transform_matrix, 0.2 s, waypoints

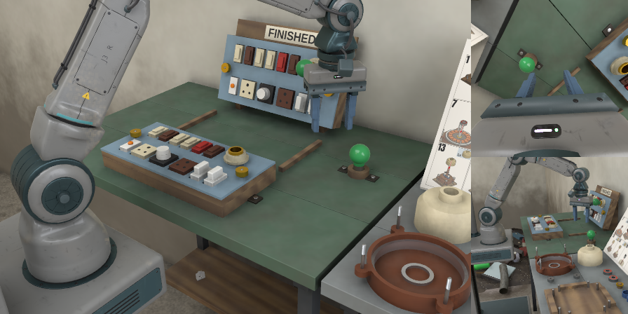R 534 -252 118, -1 0 -100, -72 70 1, 57. Camera -324 -735 565, 67 58 -47, 64 -77 -4
matrix: -0.695 -0.719 -0.009 0.534 -0.719 0.695 0.004 -0.252 0.003 0.009 -1.000 0.118; gripper: 0.057

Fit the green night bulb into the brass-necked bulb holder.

matrix: -0.698 -0.716 -0.002 0.561 -0.716 0.698 -0.001 -0.284 0.002 0.000 -1.000 0.109
